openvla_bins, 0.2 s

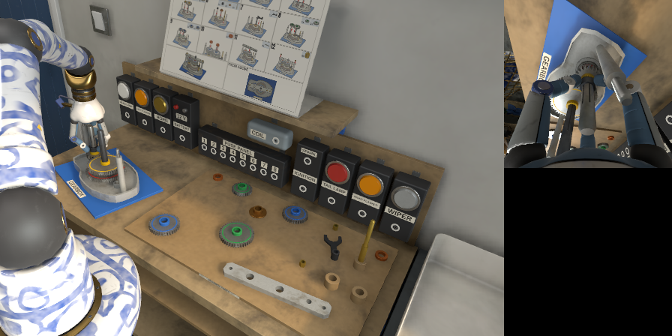R -461 -65 1134, -7 84 54, 76 -31 57, 23, tips 0 -20 146, 17 9 147, -18 9 146. Base. Camera 685, 7 -83 -55

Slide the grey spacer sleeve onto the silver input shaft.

128 121 123 128 128 128 50 128 126 128 130 129 128 126 129 128 128 128 128
